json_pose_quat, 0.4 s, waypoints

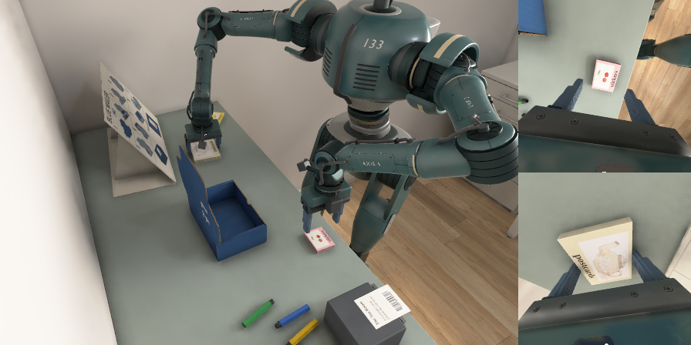R 357 -387 17, -14 -32 -94, 93 -37 -1, 91. L 348 159 76, 0 -1 -100, -96 28 0, 76. Base. Camera 886 565 770, -49 -60 -63, -77 64 0
{"right": {"position": [0.357, -0.387, 0.017], "rotation": [0.094, 0.813, 0.555, -0.150], "gripper": 0.091}, "left": {"position": [0.348, 0.159, 0.076], "rotation": [0.004, 0.602, -0.799, 0.003], "gripper": 0.076}, "base": [0.000, 0.000, 0.000]}

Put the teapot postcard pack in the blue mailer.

{"right": {"position": [0.357, -0.387, 0.037], "rotation": [0.094, 0.810, 0.559, -0.148], "gripper": 0.087}, "left": {"position": [0.348, 0.158, 0.076]}, "base": [0.000, 0.000, 0.001]}
